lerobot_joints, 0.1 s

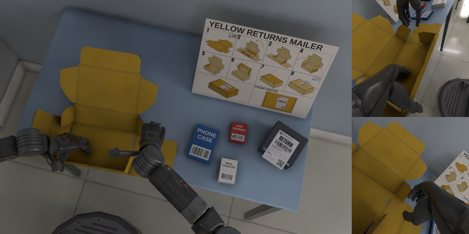R joints 57 48 -66 113 38 -68 57, 495 -162 852, 3 9 -100, 99 14 4, 36, tips 15 21 124, 20 71 125, 4 72 125, -12 73 121, -27 75 109. L joints 46 36 -60 115 53 -77 34, 379 63 811, -31 -3 -95, -79 56 24, 85, tips 16 4 125, 21 -96 126, 3 -96 124, -13 -92 122, -27 -91 109. Torso joints 275. Base. Camera 189 -330 2082, 31 7 -95, 24 -97 1
{"right_j1.pos": 56.7, "right_j2.pos": 48.4, "right_j3.pos": -66.0, "right_j4.pos": 113.2, "right_j5.pos": 37.5, "right_j6.pos": -67.5, "right_j7.pos": 57.2, "right_grip.pos": 37, "right_thumb_x.pos": 15.0, "right_thumb_y.pos": 21.1, "right_thumb_z.pos": 124.5, "right_index_x.pos": 20.3, "right_index_y.pos": 71.3, "right_index_z.pos": 124.6, "right_middle_x.pos": 3.9, "right_middle_y.pos": 72.1, "right_middle_z.pos": 125.0, "right_ring_x.pos": -12.5, "right_ring_y.pos": 73.0, "right_ring_z.pos": 121.4, "right_little_x.pos": -27.3, "right_little_y.pos": 75.4, "right_little_z.pos": 109.3, "left_j1.pos": 46.5, "left_j2.pos": 36.2, "left_j3.pos": -59.6, "left_j4.pos": 114.5, "left_j5.pos": 53.5, "left_j6.pos": -77.4, "left_j7.pos": 34.0, "left_grip.pos": 88, "left_thumb_x.pos": 15.6, "left_thumb_y.pos": 3.8, "left_thumb_z.pos": 124.8, "left_index_x.pos": 21.0, "left_index_y.pos": -96.1, "left_index_z.pos": 125.8, "left_middle_x.pos": 2.8, "left_middle_y.pos": -96.0, "left_middle_z.pos": 124.2, "left_ring_x.pos": -12.5, "left_ring_y.pos": -92.0, "left_ring_z.pos": 121.9, "left_little_x.pos": -27.0, "left_little_y.pos": -90.5, "left_little_z.pos": 108.7, "t1.pos": 275.2, "forward.pos": 0.0, "left.pos": 0.0, "turn_left.pos": 0.0}

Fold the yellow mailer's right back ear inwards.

{"right_j1.pos": 59.3, "right_j2.pos": 41.4, "right_j3.pos": -69.7, "right_j4.pos": 114.6, "right_j5.pos": 32.8, "right_j6.pos": -76.3, "right_j7.pos": 61.0, "right_grip.pos": 38, "right_thumb_x.pos": 15.3, "right_thumb_y.pos": 21.2, "right_thumb_z.pos": 124.5, "right_index_x.pos": 21.5, "right_index_y.pos": 72.0, "right_index_z.pos": 124.7, "right_middle_x.pos": 3.9, "right_middle_y.pos": 72.1, "right_middle_z.pos": 125.0, "right_ring_x.pos": -12.5, "right_ring_y.pos": 72.9, "right_ring_z.pos": 121.1, "right_little_x.pos": -27.3, "right_little_y.pos": 75.2, "right_little_z.pos": 109.3, "left_j1.pos": 46.2, "left_j2.pos": 36.0, "left_j3.pos": -60.0, "left_j4.pos": 113.7, "left_j5.pos": 54.3, "left_j6.pos": -77.4, "left_j7.pos": 33.4, "left_grip.pos": 88, "left_thumb_x.pos": 14.9, "left_thumb_y.pos": 3.4, "left_thumb_z.pos": 124.9, "left_index_x.pos": 20.9, "left_index_y.pos": -95.2, "left_index_z.pos": 125.8, "left_middle_x.pos": 4.2, "left_middle_y.pos": -97.9, "left_middle_z.pos": 125.8, "left_ring_x.pos": -12.6, "left_ring_y.pos": -93.0, "left_ring_z.pos": 121.9, "left_little_x.pos": -27.7, "left_little_y.pos": -93.1, "left_little_z.pos": 107.4, "t1.pos": 275.1, "forward.pos": -0.1, "left.pos": 0.1, "turn_left.pos": 0.0}
